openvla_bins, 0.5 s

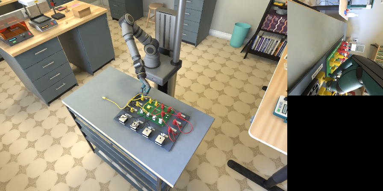R -4 -2 1169, -35 93 7, 84 35 -43, 1, tips 13 29 105, 14 48 106, 5 38 52. Base. Camera 1758, -5 -68 -73

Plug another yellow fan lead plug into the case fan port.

128 128 128 128 128 128 0 129 134 125 129 122 124 128 128 127 128 128 128
